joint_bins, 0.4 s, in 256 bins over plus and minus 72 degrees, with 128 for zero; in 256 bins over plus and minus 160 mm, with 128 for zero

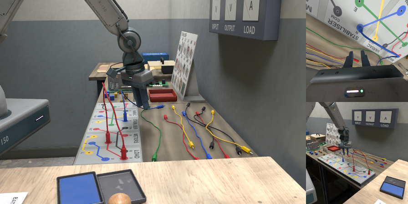R joints -10 29 11 115 4 25 -35, 520 188 73, 14 18 -97, -78 63 0, 23. Torso joints 536. Base. Camera 695 -800 354, -13 96 -26, 99 14 -1

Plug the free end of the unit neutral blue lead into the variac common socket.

99 136 103 109 129 156 187 53 128 128 128 128
